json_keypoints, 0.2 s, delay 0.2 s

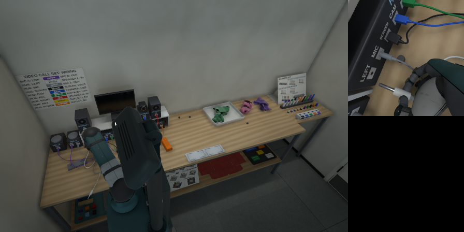R 299 -659 46, 67 -51 -53, -65 -6 -76, 2, tips 18 34 106, 21 57 108, 6 45 63. Base. Camera 6 494 1282, -27 -70 -66, -94 34 3
{"arm": {"points": [218.0, -597.4, 109.6, 306.0, -658.4, 54.3, 291.9, -659.7, 37.7], "thumb": [18.3, 34.0, 106.2], "index": [20.8, 56.8, 107.7], "middle": [6.4, 44.8, 62.7]}, "base": [0.0, 0.0, 0.000]}

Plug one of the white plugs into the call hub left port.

{"arm": {"points": [213.7, -618.7, 96.9, 300.1, -681.1, 40.9, 287.2, -682.1, 25.6], "thumb": [19.3, 44.0, 101.2], "index": [20.8, 46.8, 102.7], "middle": [6.3, 44.8, 62.6]}, "base": [0.0, 0.0, -0.001]}
